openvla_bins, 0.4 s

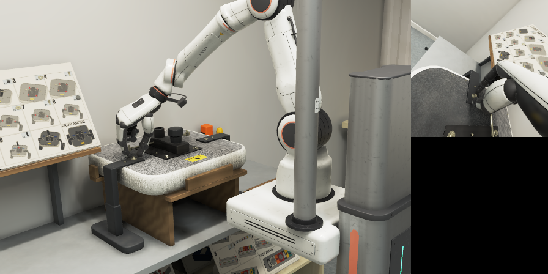R -234 50 1571, -9 90 43, -91 10 -40, 5, tips 22 47 177, 22 86 179, 9 61 99, -14 60 88, -30 55 80. Base. Camera 748, -3 -96 -27

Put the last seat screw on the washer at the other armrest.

128 126 127 128 128 128 11 128 128 128 128 127 127 128 129 131 128 127 129 128 128 131 128 128 128
